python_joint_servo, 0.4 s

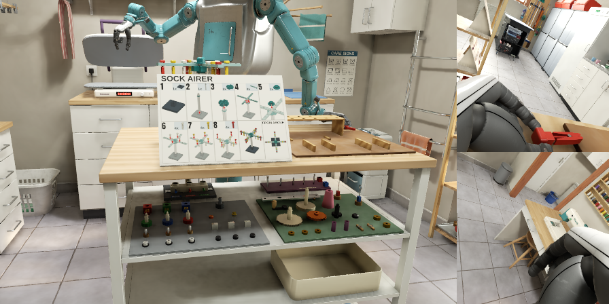R joints -16 65 30 128 61 -76 23, 377 -421 1235, 5 0 -100, 100 0 5, 27, tips 15 18 124, 15 76 125, 6 44 75. L joints 0 43 -122 58 15 -84 -75, -84 621 892, 58 73 -37, 79 -62 1, 9, tips 15 -29 124, 16 -63 125, 6 -43 74. Torso joints 537. Base. Camera 1550 1126 1208, -78 -57 -27, -59 80 2
right.servo_j([-0.274, 1.128, 0.522, 2.230, 1.059, -1.335, 0.403])
right.gripper.move(0.027)
right.move_thumb(0.015, 0.018, 0.124)
right.move_index(0.015, 0.076, 0.125)
right.move_middle(0.006, 0.044, 0.075)
left.servo_j([-0.005, 0.758, -2.129, 1.019, 0.268, -1.459, -1.302])
left.gripper.move(0.009)
left.move_thumb(0.015, -0.029, 0.124)
left.move_index(0.016, -0.063, 0.125)
left.move_middle(0.006, -0.043, 0.074)
torso.move(0.537)
base.move(0.000, 0.000, 0.000)

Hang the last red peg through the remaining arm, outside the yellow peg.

right.move_thumb(0.015, 0.017, 0.124)
left.gripper.move(0.000)
left.move_thumb(0.016, -0.037, 0.123)
left.move_index(0.016, -0.056, 0.124)
left.move_middle(0.006, -0.043, 0.072)
